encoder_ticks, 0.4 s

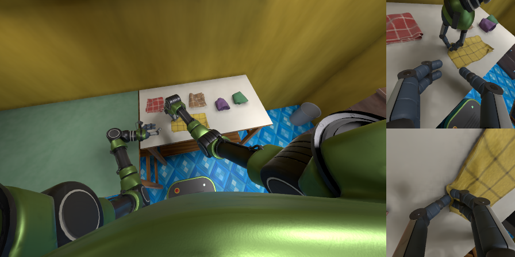R joints -24 30 58 8 -57 162, 624 31 19, -10 -10 -99, -77 -62 14, 0, tips 0 -8 146, 12 7 147, -12 6 148. L joints 19 0 94 74 -109 32, 517 151 107, 53 -63 -56, -64 -74 23, 32, tips 0 25 146, 12 -24 146, -12 -24 147. Torso joints 647. Base. Head -11 63. Camera 96 -11 853, 44 -9 -89, -19 -98 0
1771,2384,2711,2143,1405,3893,0,0,-8,146,12,7,147,-12,6,148,2262,2048,3112,2885,805,2409,32,0,25,146,12,-24,146,-12,-24,147,647,0,0,2048,1923,2764

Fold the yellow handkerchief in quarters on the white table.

1771,2389,2702,2143,1409,3893,0,0,6,140,12,-5,143,-12,-8,142,2262,2048,3111,2885,805,2409,32,0,26,146,12,-24,146,-12,-24,147,647,0,0,2048,1922,2764
